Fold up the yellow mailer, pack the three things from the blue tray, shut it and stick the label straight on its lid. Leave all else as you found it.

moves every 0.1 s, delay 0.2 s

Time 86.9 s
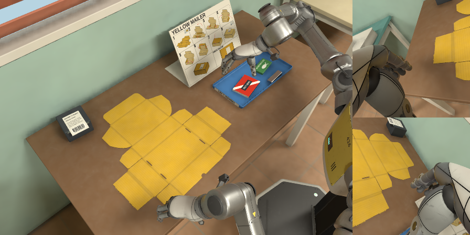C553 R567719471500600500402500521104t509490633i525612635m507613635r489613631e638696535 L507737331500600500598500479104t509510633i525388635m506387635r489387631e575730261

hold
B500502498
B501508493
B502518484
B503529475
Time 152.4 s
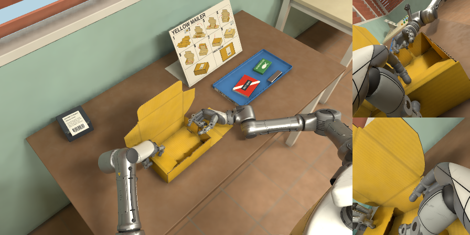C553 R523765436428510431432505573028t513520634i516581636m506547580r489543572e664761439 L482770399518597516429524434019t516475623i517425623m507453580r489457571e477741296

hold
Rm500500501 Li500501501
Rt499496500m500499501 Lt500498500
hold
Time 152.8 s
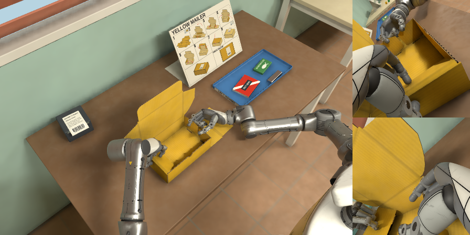C553 R523765436428510432432505573029t513520634i516581636m506548579r489543572e664761439 L482771400506600505427508432019t515475622i517426623m507453580r489457571e476738299

Rt499497500
Lt501494499i501506499m500500499
L499501500m500500498r501500498
L498501500i501506498m500500497
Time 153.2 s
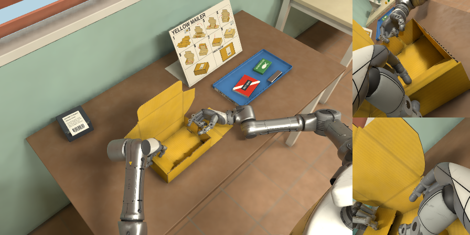C553 R523765436428510432432505573028t514520634i516581636m506547580r489543572e664761439 L482771400506600505427508432019t516474622i517426624m507453580r489457571e476738299

L498501500t501494499i501506498
Rm500501500 L498501500t500494499i501507498m500500498r500499498
L497501500t500494499i501507498m500500498
Lt500493499i501508498
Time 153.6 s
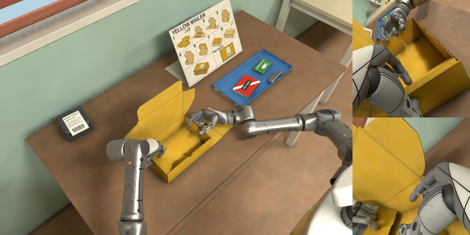C553 R523765436428510431432505573028t514520634i516581636m506547580r489543572e664761439 L481771399506600506427509432015t516471622i518428623m507453577r490456569e476738299

L497500500t500492498i501508497r500500499
L497500500t500491498i501509497m500500499r500500499
L497501500t500491498i501509497m500500499
Ri497504499 L497501500t500490497i501509497m500500499r500500499
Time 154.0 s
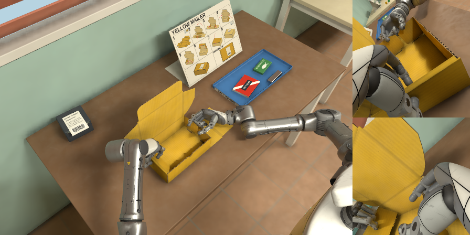C553 R523765436428510432432505573028t514520634i516581636m506547580r489543572e664761439 L480771399506600506427509433010t517468622i518432622m507453575r489456567e476738299

Lt500489497i501509497m500500499r500500499
Rm500499500 L498501501t500489497i501509497
L497501501t501488497i502510497r500500499
Lt501487496i502510496
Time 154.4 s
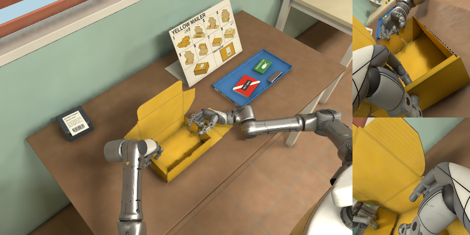C553 R523765436428510432432505573028t514520634i516581635m506547580r489543572e664761439 L479771399506600506427508432005t517466621i519436622m507453574r489456566e476738299

L499500500t501487496i502511495m500500499r500499499
Ri497504500 Lt501486496i502511495
Lt501485495i502512494r500499499
Lt501484495i502512495
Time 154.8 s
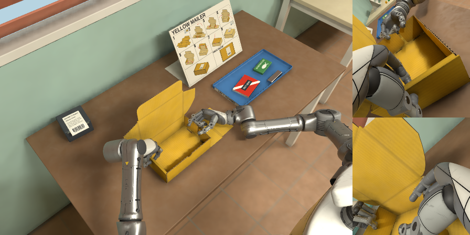C553 R523765436428510432432505573027t514520634i516581635m507547580r489543572e664761439 L479772399506600506427508432002t518463621i519438622m507452572r489455565e476738299

Lt501484494i502513494r500500499
Ri498504500 Lt501483494i502514493m500500499
Rt500497501 Lt501482493i503515492
Lt501482493r500500499
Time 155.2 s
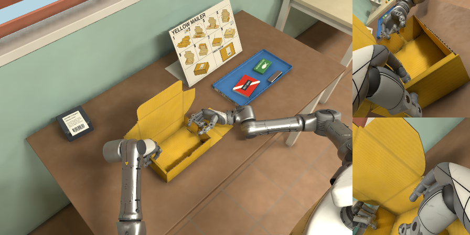C553 R523765436428510432432504573028t514520634i516582635m507547580r489543572e664761439 L479771399506600505427508432000t518462622i519439622m507452572r489455564e476738299

Lt501480492i503515492
Ri497503501 Lt501480492i502516491
L501501501t502479491i502517490m500500499r499500499
L502503501t501481492i502516491m500500498r499499498
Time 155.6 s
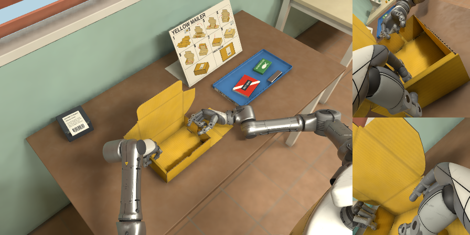C553 R523765436428510432432505573028t513520635i516582636m507547580r489543572e664761439 L478771399506600505427508432000t518461622i520441622m507452571r490455563e476738299

Rt500497499 L502505501t501484494i502512494
Ri498501499 L501507501t501487495i502510495m500499498r500499498
L502509501t500489496i500508496
Ri498501499 L502511501t500490497i501507497
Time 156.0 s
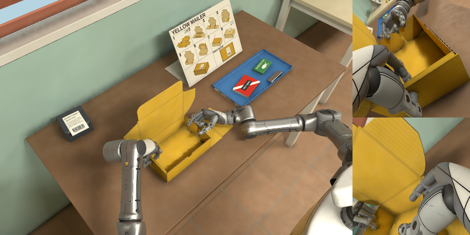C553 R523765435428510432432505573028t514521634i516583637m507546580r489543572e664761439 L478772399506600506427508432000t518461621i520441622m507452569r489454561e476738299

Ri498501499 L501512501t500490498i500506498
L501513500t501491498i501506498
Rt499495500 L501514500t501491498i501505498m500501501
Rm500501500 L501515500t501491498
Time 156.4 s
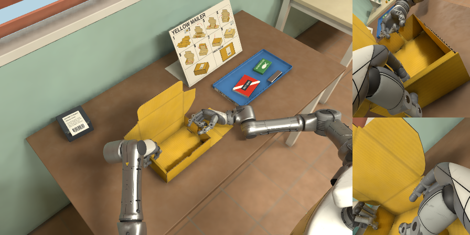C553 R523765435428509432432505573026t514521634i516581635m507546580r489543572e664761439 L479772399506600506427508432001t518463621i520441622m507450566r489454560e476738299

Rt499494501 L500516500t501491498
Lt501491498i500503499
Ri498502500 L500515499t501490498
Lt501490498
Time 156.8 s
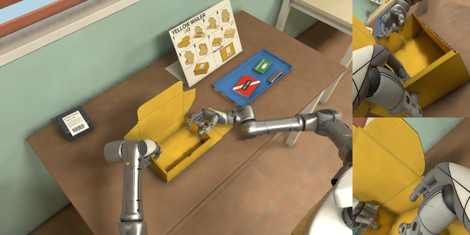C553 R523765436428509432432505573027t514521634i516581635m507547580r489543572e664761439 L479773400505600507427508433001t517464622i520443621m507451565r489454560e477739300

Rt499495500m500500501 Lt501490498
Lt501491498
Ri498502500 Lt500496499i500501500m500500502
Lt500500499i500500501m500500501
Lt500501500i500499500
hold
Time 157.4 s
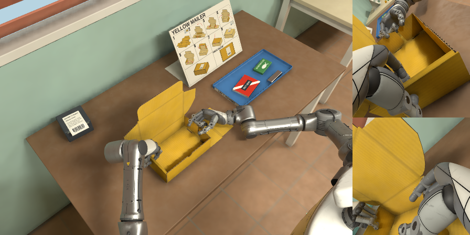C553 R523765436428509431432505573028t514520634i516581635m507547580r489543572e664761439 L479773400505600507426508433003t517465622i520442622m507451564r489454560e477739300

Rt499495500 Lt500500501i500498499m500500502
Lt500501500i499496500m500500504r500501501
Lt500504500i499492501m500501505r500501502
Lt499505500i498491502m500502511r500501505
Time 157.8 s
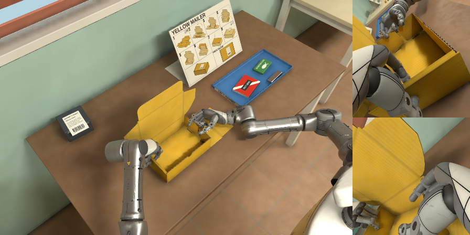C553 R523765436428509431432505573028t514520634i516581635m507547580r489543572e664761439 L479773400505600506426508433006t517468623i520440621m507451562r489454561e477739300

Lt499504500i499492502m500501516r500502507
Lt500501500m500501517r500502507
Lt501498500m499499523r500501505
Lm499497523r500500503
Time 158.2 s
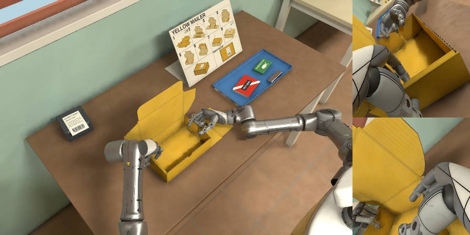C553 R523765435428509431432505573028t514520634i516581635m507547580r489543572e664761439 L479773400505600507427508433014t516472622i518430623m507453566r489456568e477739299

Ri498502500 L500517499m499496523
Rt499494499 Lt500499500m499494522
L501518500t500499500m498494520r500500501
Lm498492520
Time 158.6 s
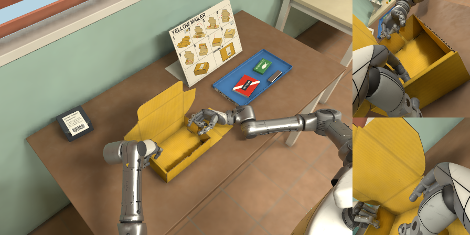C553 R523765435428509431432505573028t514520634i516582635m507547580r489543572e664761439 L478772399505600508427509433011t516470622i518430624m508455573r489456571e476739299

Rt499494500 Lm499492521
Lm500493520
Lm499492521
Rt499494501i499501500
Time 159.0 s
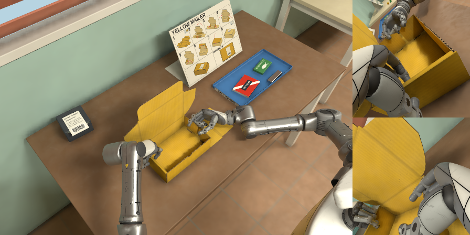C553 R523765435428510431432505573028t514520633i516582636m507547581r489543572e664761439 L478772399505599509427510432011t516469622i518430624m507455575r489456571e476739298

Lm498491521
L503515501m499491521
Rt499495500 L502507501m500490522
Rt499496500 L502500501
Ri498501499 L502494501
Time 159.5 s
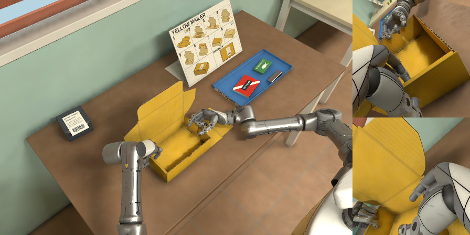C553 R523765435428510431432505573029t513519634i516582636m507547581r489543572e664761439 L478772399505599509427510432011t516469622i518429624m505455577r489456571e476739298

L502494500m499494510
Rt500498500 Lm501505489
Ri498504500 Lm501507485
Rt500499500 Lm501506486
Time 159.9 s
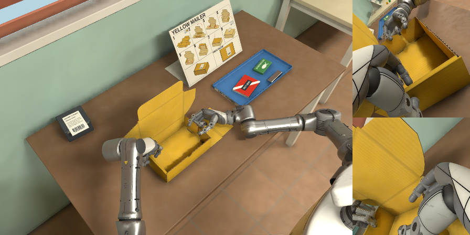C553 R523765436428510432432505573029t513518634i517579635m507547581r489543572e664761439 L478769399506600506427509433016t516469622i518429624m506446597r489456571e476737299

Rt500499500i498504500m500500499 Lm500504495
Ri498504500 Lm500501497
Rt500499500
Ri498505501 L500500499
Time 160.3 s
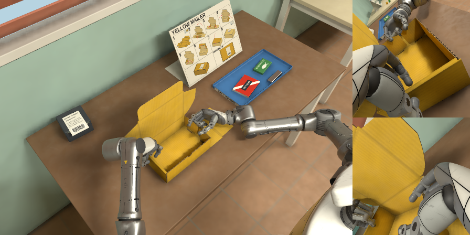C553 R523765436428510432432505573029t513519634i517580635m507547580r489543572e664761439 L478769399506600506427509433011t516469622i518430624m507454582r489456571e476736299

Rt500499500
Rm500499500
Rt500499500i498503500
hold
R501504499t500499500 L500496500
R501490499i498502499m500500501 L500481500
R501477500 L500469500
R501478499t500501500i499500499 L501476499
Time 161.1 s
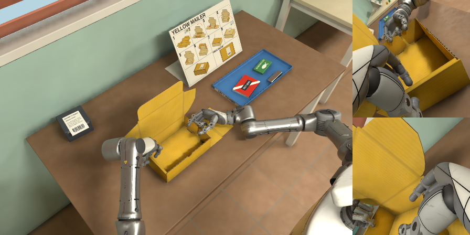C553 R523765436428510432432506573029t513520634i516582636m507546580r489543572e664761439 L478767399507600505427509432012t516469622i518430624m507453580r489456571e475735299

Ri501498500m500501500
L500499498
Ri501498500
hold
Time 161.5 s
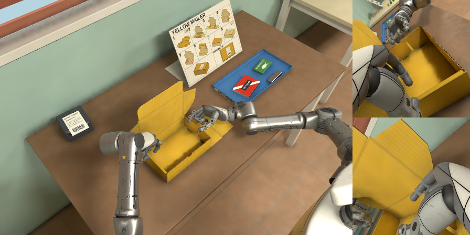C553 R523759436428509432432506573029t514520634i515583635m507547580r489543572e665760440 L478760399506600506427508433012t516469622i518430624m507453580r489456571e475732300

hold
R500499498
R500499497
L501499499
hold
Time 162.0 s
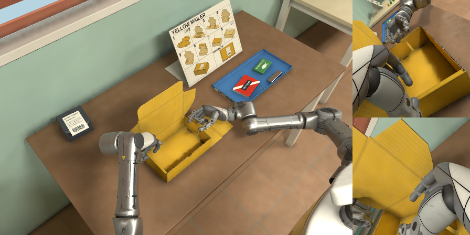C553 R523759436428509432432506573028t514520634i516582635m507547580r489543572e664760439 L478760399506600506427508433012t516469622i518430624m507453580r489456571e475732300

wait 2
Rt500499500i500502501
Rt499492501i500510502
Rt497481501i500520501 L501500499
Rt496475499i501522499
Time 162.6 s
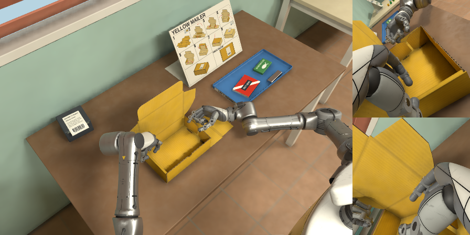C553 R523759435428509432432506573032t513518634i516585636m507547580r489543572e665760439 L478759399506600506427508433012t516469622i518430624m507453580r489456571e475732300

Rt497477498i501520497
hold
hold
hold
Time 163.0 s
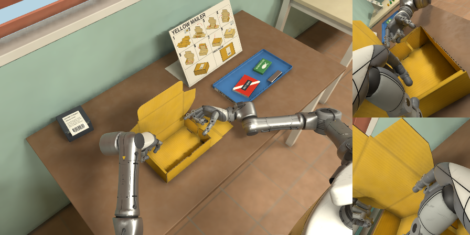C553 R523759435428509432432506573072t509491633i517611634m507547581r489543572e665760439 L478760399506600506427508433012t516469622i518430624m507453580r489456571e475732300

hold
Li499499501
Lt499504504i498493506
Lt496517511i497479512
Lt494531511i498469510
Lt494535506i500468504
hold
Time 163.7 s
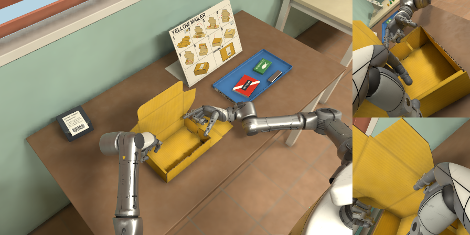C553 R523759435428509432432506573074t509490633i517612634m507547581r489543572e665760439 L478760399506600506427508433021t515474627i516421631m507453580r489456571e475732300

Li501490498
Lt500504499
hold
hold
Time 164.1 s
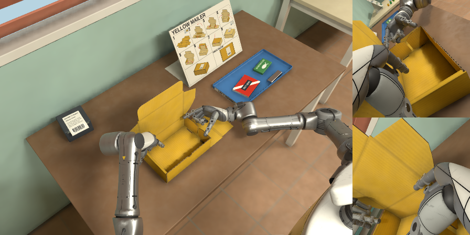C553 R523759435428509432432506573074t509490633i517612634m507547581r489543572e665760439 L478760399506600506427509433071t509509633i516389635m507453580r489456571e475732300

R504493503507500497500t501504501i500494502 L504498501500496500500t500497500i500501500
R508487507514499493500t501507501i500490501 L507496502499492500500t501494500i500504500
R510485508518498492500t502510501i500488501 L509495503499490501500t501491501i500506500
R509487507518498491500t502510500i500489500 L509495504500490501500t502490500i500506499e499499497
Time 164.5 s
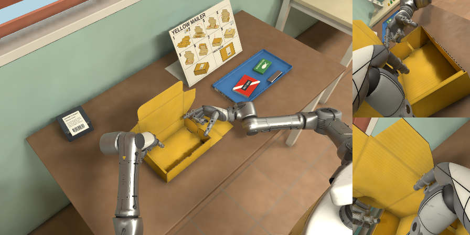C553 R524757436428515432432503573070t509492633i517609635m507547581r489543572e666755442 L479760400506600505429508430068t509508633i516393636m507453580r489456571e474732299

R508490507518497491500t502510500i500490497 L508496504500490500500t502489500e499498498
R508491507518495491500t502510497i500489493 L508496503499490500500t502489500i500506499
R509495508517494491500t502510494i499489491 L508496503499490501500t502490500i500507500
R510497508517494491500t503510491i500490491 L508496504500490501500t502489500i500510500
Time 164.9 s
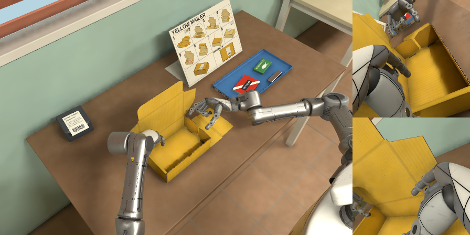C553 R528754440434541437429493570050t511504634i517593634m507547581r489543572e668737449 L482758401505600505440507420051t511495634i516401636m507453580r489456571e474732297

R509498508517493492500t502510490i500491494 L508496504500491500500t502489500i500511500
R509498508516491492500t502510493i501491497 L509496503499491500500t501497500i500511500
R509499508515490492500t502509497i500497499 L509496503499490501500t500498500i500504500
R509499508516490492500t501507499i500496500 L508496503499490501500t500499500i500504500
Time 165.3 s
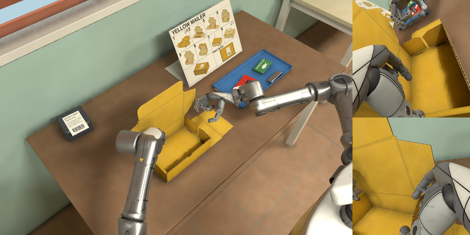C553 R532754444446563444421486560029t514518624i517580624m507547581r489543572e667716454 L486756403504600504452505412033t513482634i516413635m507453580r489456571e474732297

R508498507515489492500t499497503i501497499m500500499r500500499 L508496503500490500500t500499500
R508499508515488493500t499505501i502487496m500500497r500500497 L508496504500490500500t500498500i500502500
R507499507514487493500t499495500i500499501m500499500r501500500 L508496504499490501500i500504500
R508500506514486494500t500500498i499502501m500500501r500500501 L509496504499491501500t500491499i501511498m500500498r500500498
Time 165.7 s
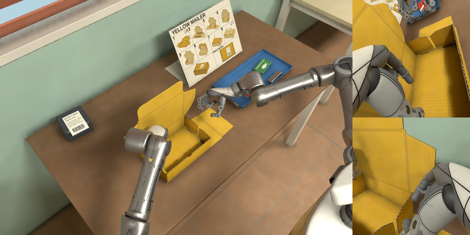C553 R536755448461579452412483544022t515523623i518575623m507547580r489543571e664697454 L489755405502600503466503406030t513482634i516418636m507453580r489456571e474732298

R508499505513484495500t500500499i499506502 L509497503499491501500t500499500i500499500m500499500r501500500
R508499505512484495500t501504499 L509498503499490501500i500497500m500500501
R507499505511483496500t501504500 L508499503500491500500m500500501r500500501
R507500506511483497500 L507501503500492500500
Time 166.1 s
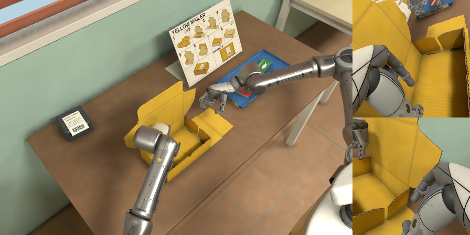C553 R540756452476589462404483521021t515523622i517574623m507547580r489543571e661694454 L492754407501600501479501402023t514477634i517423635m507453579r489456571e475732300

R507501506510483498500 L506503503499492501500
R507501506509482499500 L506505502499492501500
R507501506509482500500 L505509501500495500500
R507500506508482501500 L503512500500497500500
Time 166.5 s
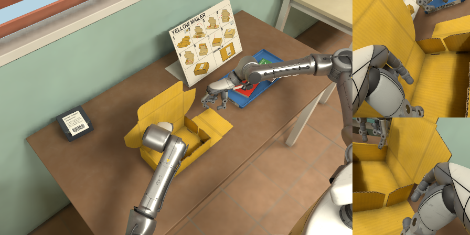C553 R543757455488595471401486495019t516526622i517575623m507547580r489543571e659697455 L495755409500600500492500400027t514480634i517419635m507453580r489456571e476733302

R507500505507482502500 L502514499
R507500505507482502500 L501516499
R508501505507482503500 L500517499
R507501506506482504500 L500517499
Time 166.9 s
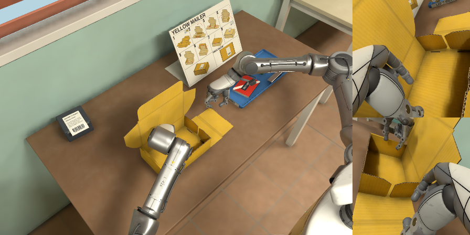C553 R546757458491597479405485471019t516526622i517575623m507547580r489543571e657700455 L496760409500600500496500400027t514480634i517419635m507453580r489456571e476736302

R508502505505481505500e490509501 L500517499
R508506505505482505500 L500517499
R507520505504486504500 L500517498
R507536505503490503500 L501517498
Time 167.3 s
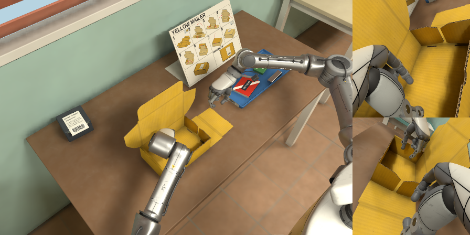C553 R550759462490598486420483443019t516526622i517575623m507547580r489543571e655705456 L496768409500600500496500400027t514480634i517419635m507453580r489456571e478742301

R506545504 L500517499
R505542503e495521499 L500515500
R503526501 L500509499
R501508499 L500503498
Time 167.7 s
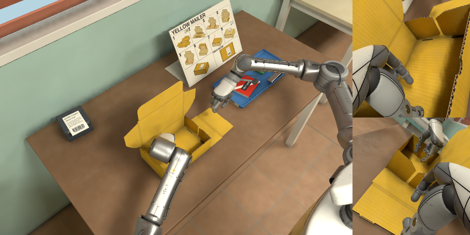C553 R552774464487598488428482433019t516526622i517575623m507547580r489543571e653714456 L496775409500600500496500400027t514480634i517419635m507453580r489456571e479746300

R500499498
hold
R500499499
hold
